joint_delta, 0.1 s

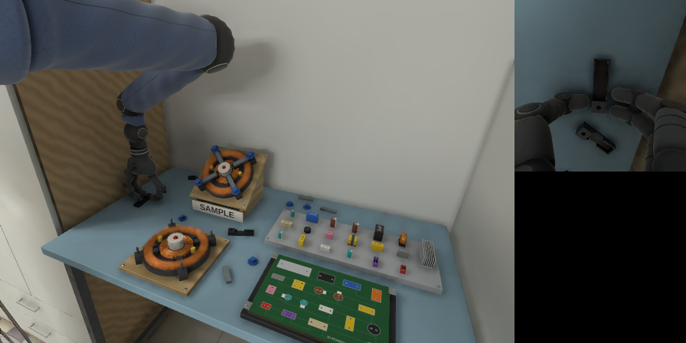R joints 87 -3 -118 86 -64 -1 75, 670 165 2, 0 0 -100, -23 97 0, 32, tips 0 -28 158, 15 27 160, -15 26 160. Torso joints 848. Base. Camera 87 -697 583, 76 48 -44, 54 -84 1

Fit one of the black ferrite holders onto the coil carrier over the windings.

R499500499499500499500501t500500500i500501501m500501500 B500500500
